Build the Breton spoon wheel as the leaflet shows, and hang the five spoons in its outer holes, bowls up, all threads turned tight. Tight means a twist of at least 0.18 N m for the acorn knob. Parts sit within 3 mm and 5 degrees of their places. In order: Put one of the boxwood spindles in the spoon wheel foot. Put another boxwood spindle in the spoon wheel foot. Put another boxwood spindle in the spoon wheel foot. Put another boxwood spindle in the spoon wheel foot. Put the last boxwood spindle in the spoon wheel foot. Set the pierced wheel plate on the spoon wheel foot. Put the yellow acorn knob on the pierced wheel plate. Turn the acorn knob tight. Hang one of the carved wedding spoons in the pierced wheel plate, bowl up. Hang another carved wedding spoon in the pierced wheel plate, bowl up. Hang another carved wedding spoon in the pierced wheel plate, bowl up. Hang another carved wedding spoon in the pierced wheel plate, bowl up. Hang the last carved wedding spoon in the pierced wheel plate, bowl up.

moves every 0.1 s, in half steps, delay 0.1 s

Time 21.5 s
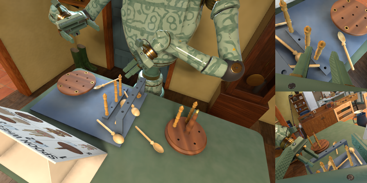C544 R451569398571507430430515430110e426588504 L491608388429568480474501597034e596585372

hold
L494506498
L487514495
L475526492502500501500
L467534491
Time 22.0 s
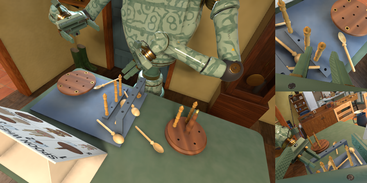C544 R451569398571507430430515430110e426588504 L487612387429568481474500597034e594586373

L471530493e481512510
L481520495e488510508
L493508497e496504505
L498502499
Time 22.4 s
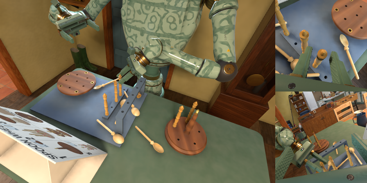C544 R451569398571507430430515430110e426588504 L484615386429568481474500597034e591587374

hold
hold
L500500500500500500466
hold
hold
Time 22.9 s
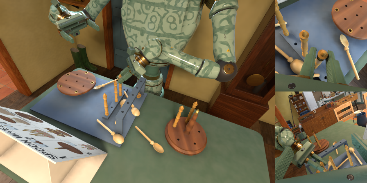C544 R451569398571507430430515430110e426588504 L483615386429568481474500597014e591587374

hold
L502496501
L502482501
L503462497502500501500
L512440485507500498500
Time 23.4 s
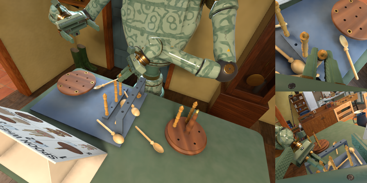C544 R451569398571507430430515430110e426588504 L484612386429568481474499596014e591586373

L524422473511498498500
L533412464515496499500
L538410457517496500500
L543416450517496500500
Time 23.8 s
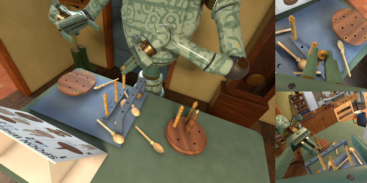C544 R451569398571506430430515430110e426588504 L490594379430570487472490595014e596574364

L544432447513494499500e550442477
L550450438511492500500e557452490
L554466429507490498500e563458499
L560484418505488498500
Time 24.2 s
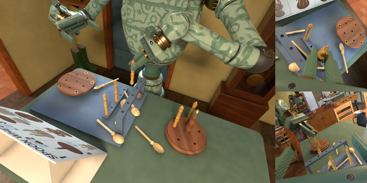C544 R451569398571506430430515430110e426588504 L501583366431571489467483593014e608563361

L561498414503486497500
L563508411501484498500
L563512409499484497500
L566516412499484497500
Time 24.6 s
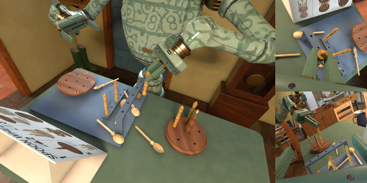C544 R451569398571507430430515430110e426588504 L513584348433572482457482589014e621558365

L570518414497484497500
L574520426495484496500
L579524436493484497500
L585530447491482496500
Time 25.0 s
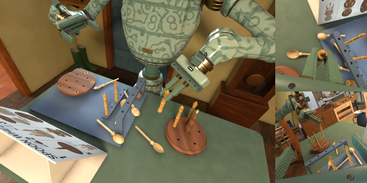C544 R451569398571507430430515430110e426588504 L529589331437573473447486584014e631554370

L590534458490482498500
L597538467486484497500
L597540476486484499500
L600544481484484498500
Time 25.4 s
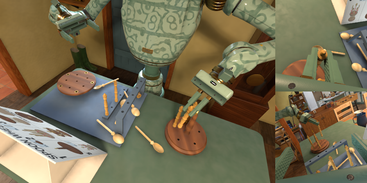C544 R451569398571507430430515430110e426588504 L548597323443571459437494577014e643549380

L592544484486484497500
L561544492490490498500
L527542496
L507528498498498499500
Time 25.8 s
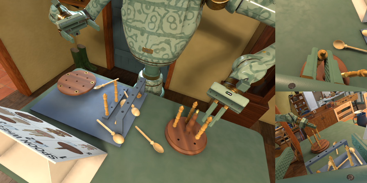C544 R451569398571507430430515430110e426588504 L562606321447568450431500572014e648545386

hold
hold
hold
hold
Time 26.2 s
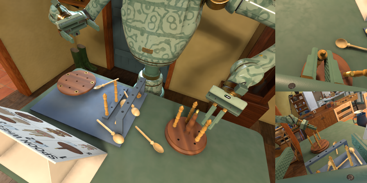C544 R451569398571507430430515430110e426588504 L562607321447568449431500572014e648546386

L500506500
L500514500
L502522501
L502524501
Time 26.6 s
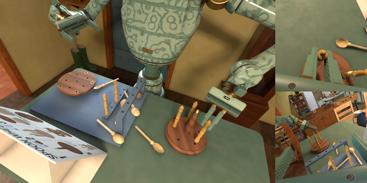C544 R451569398571507430430515430110e426588504 L562610321447568449431500572014e648547386

L500522500
L499518502
L499512502
L500508500
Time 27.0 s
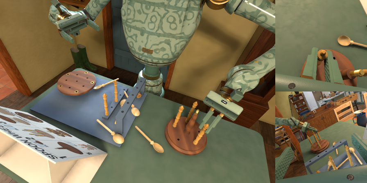C544 R451569398571507430430515430110e426588504 L562614321447568449430500572014e647549385

hold
hold
L500500500500500500520
hold
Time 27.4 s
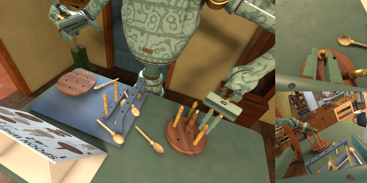C544 R451569398571507430430515430110e426588504 L562614321447568449431500572025e647549385

hold
hold
L501496503
L509488510
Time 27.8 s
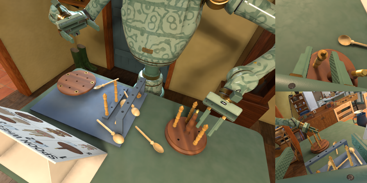C544 R451569398571507430430515430110e426588504 L562614321447568449431500572034e647549385

L516476515
L515456512
L506438502499502502500
L487422484499504504500
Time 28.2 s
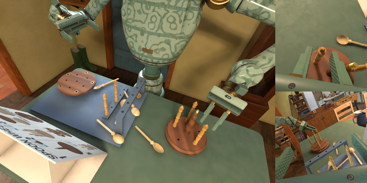C544 R451569398571507430430515430110e426588504 L564606323447568449431500572034e650542388

L469416469499504504500
L452426475499506504500
L442444490499506504500
L430468515499508502500
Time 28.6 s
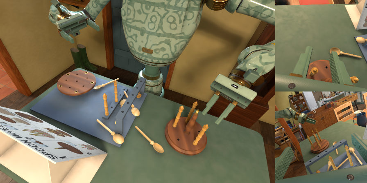C544 R451569398571507430430515430110e426588504 L555591319443566451434499575034e647543384

L420486535499510502500
L414502550499510502500
L410512559499512502500
L409514563500512500500
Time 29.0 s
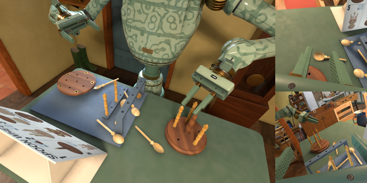C544 R451569398571507430430515430110e426588504 L536591330438565455441499580034e640553378

L411514564500512500500
L411516564500512500500
L413516565500512500500
L416518568500512500500
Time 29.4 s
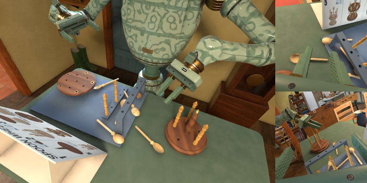C544 R451569398571507430430515430110e426588504 L519594341436565460447499585034e626565372

L419520571500512500500
L423524577500514500500
L427526577501514498500e428554502
L432530581501516498500e431554507
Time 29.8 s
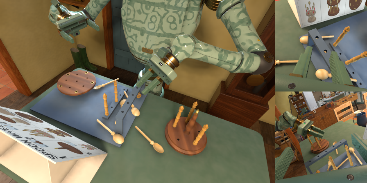C544 R451569398571507430430515430110e426588504 L503599356433566466455499589034e611576371

L435532584501516498500e433548512
L442532583501514498500e438542517
L448528574501514498500e441536518
L460522558501512498500e456528515
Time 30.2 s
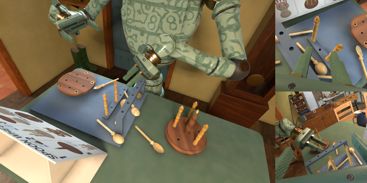C544 R451569398571507430430515430110e426588504 L490606373430567474464499593034e598586374

L475514537e472516511
L489506517500502500500
hold
hold
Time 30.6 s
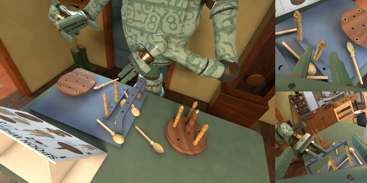C544 R451569398571507430430515430110e426588504 L487608378430567476467500594034e594588375

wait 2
L494506498
L487514495
L475526492
L466532487498502499500
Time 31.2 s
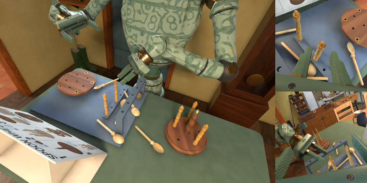C544 R451569398571507430430515430110e426588504 L485610377430567476467499594034e592589376

L469530490
L480520492
hold
L498502499
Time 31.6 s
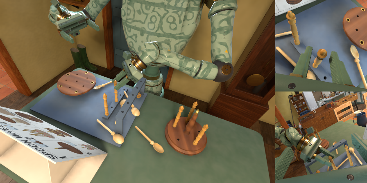C544 R451569398571507430430515430110e426588504 L479615375430567476468500595034e588589376

hold
hold
L500498500500500500466
hold
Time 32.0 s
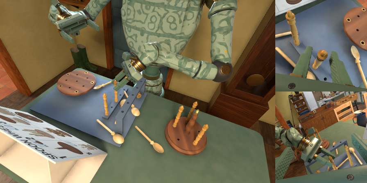C544 R451569398571507430430515430110e426588504 L479615375430567476468500595034e588589376

hold
hold
L500496500
L500482500
L500460496503498499500
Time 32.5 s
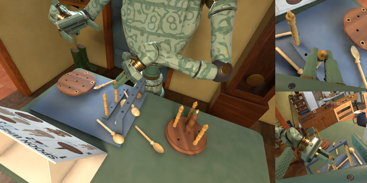C544 R451569398571507430430515430110e426588504 L479615375430567476468500595014e588589375

L501434481508496495500
L500416466516494491500
L504408457520492488500e470442450
L514410454520490486500e477438450
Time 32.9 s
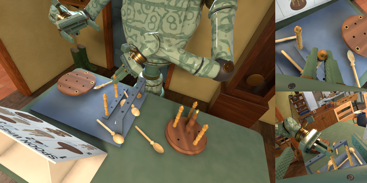C544 R451569398571507430430515430110e426588504 L479601370433572480465494593014e584580367

L535422456516488487500e502438456
L557436458512488492500e530444467
L579452462507488494500e562458479
L596466464502486494500
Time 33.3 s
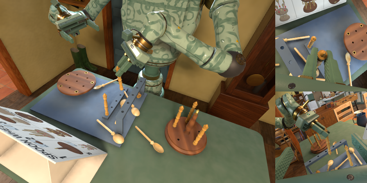C544 R451569398571506430430515430110e426588504 L488585361440578482457487589014e589569360

L606472464500486496500
L611474464500486496500
L610476466500486496500
L609476467499486497500
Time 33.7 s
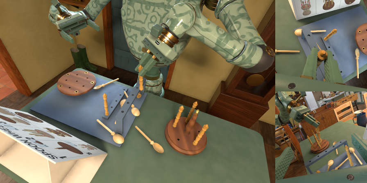C544 R451569398571507430430515430110e426588504 L510579354444580476448489585014e610561361

L609476467499486497500e604462536
L612476466500486496500
L613476464500486496500
L613474464499484497500
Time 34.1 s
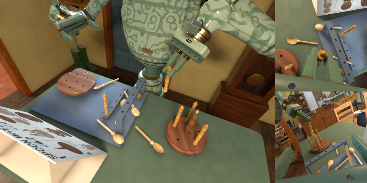C544 R451569398571506430430515430110e426588504 L536574346449581469439491578014e632552370

L610478466499486497500
L605482468497486497500
L593496470496488499500
L583512474494490500500
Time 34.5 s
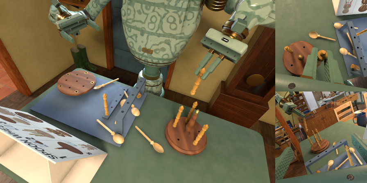C544 R451569398571507430430515430110e426588504 L557571340454581463431493572014e649536386

L567536477490494503500
L550556483488496504500
L536580486486498508500
L523596492484500509500
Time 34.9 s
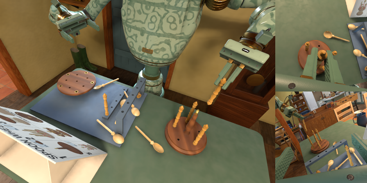C544 R451569398571507430430515430110e426588504 L568582335453576455429497570014e655525396

L512606496484504509500
L509604499484504509500
L504588501
L500566504497502503500
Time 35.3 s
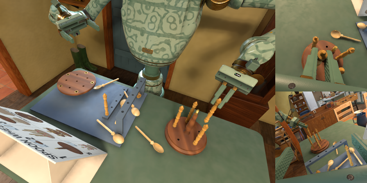C544 R451569398571507430430515430110e426588504 L570601334448568449430500571014e654530394

L499534504
hold
L499502502
hold
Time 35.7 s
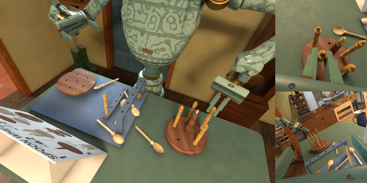C544 R451569398571507430430515430110e426588504 L570607334447568449430500572014e654533393

hold
L500506500
L499514502497500501500
L497522501
L498526499
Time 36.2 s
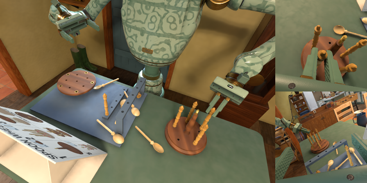C544 R451569398571507430430515430110e426588504 L570610334447567448430500572014e653535392

L500524500
L501520503
L501512503
L500508500
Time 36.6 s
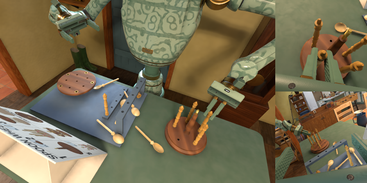C544 R451569398571507430430515430110e426588504 L570614334447567448430500572014e653537391

hold
hold
L500502500500500500520
hold
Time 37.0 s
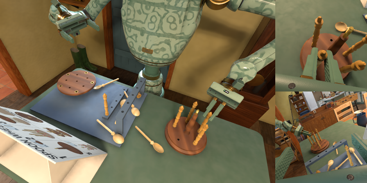C544 R451569398571507430430515430110e426588504 L570615334447567448430500572031e653538391

hold
hold
L501496503
L509486510
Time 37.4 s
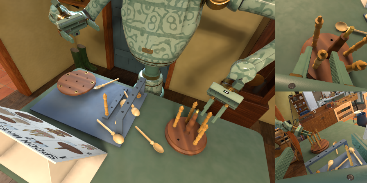C544 R451569398571507430430515430110e426588504 L570615334447567448430500572034e653538391

L517474517
L514452518502502501500
L505430515504504501500
L486410503504506501500
